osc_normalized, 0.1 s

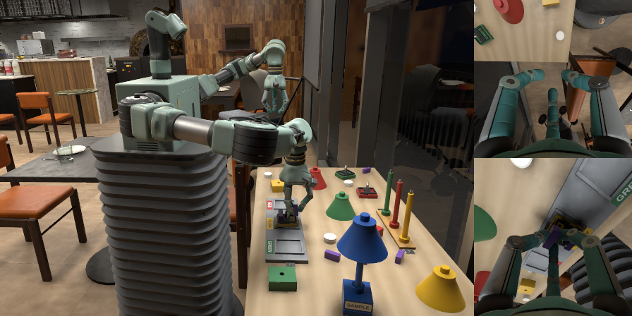R 466 -80 70, 2 0 -100, -99 -12 -2, 18, tips 0 -15 148, 15 10 148, -15 10 147. L 353 379 289, 0 0 -100, -79 -62 0, 33, tips 0 24 147, 21 -12 147, -21 -12 147. Base. Camera 503 -1041 559, -21 92 -32, 98 21 -3

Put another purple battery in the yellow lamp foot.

[-0.016, -0.005, -0.014, -0.035, -0.081, 0.007, 0.95, 0.000, 0.000, 0.000, 0.000, 0.000, 0.000, 0.000, 0.000, 0.000, 0.000, 0.000, 0.000, 0.000, 0.000, 0.000, 0.54, 0.000, 0.000, 0.000, 0.000, 0.000, 0.000, 0.000, 0.000, 0.000, 0.000, 0.000, 0.000]
